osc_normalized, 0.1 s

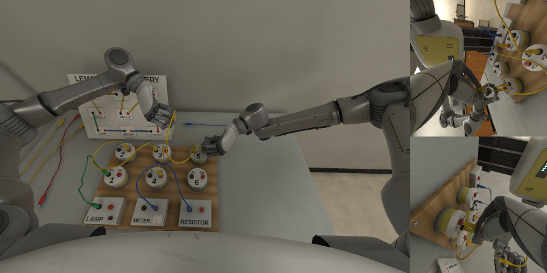R 443 25 119, 16 89 -42, -99 17 -1, 0, tips 18 42 122, 20 59 124, 6 47 78, -11 44 69. L 480 125 227, 11 -74 -67, 99 15 0, 0, tips 18 -41 122, 20 -63 124, 7 -49 68, -11 -47 60. Base. Camera 129 3 616, 59 2 -81, 4 -100 0

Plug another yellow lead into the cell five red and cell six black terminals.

[0.001, 0.003, -0.017, 0.000, 0.000, 0.000, 1.00, 0.000, 0.000, 0.000, 0.000, 0.000, 0.000, 0.000, 0.001, -0.007, 0.000, 0.000, -0.011, 0.000, 0.000, 0.000, 0.000, 0.000, 0.000, 0.99, 0.006, 0.000, 0.000, 0.000, 0.000, 0.000, 0.000, 0.000, 0.000, 0.000, 0.000, 0.000, 0.000, 0.000, 0.000]
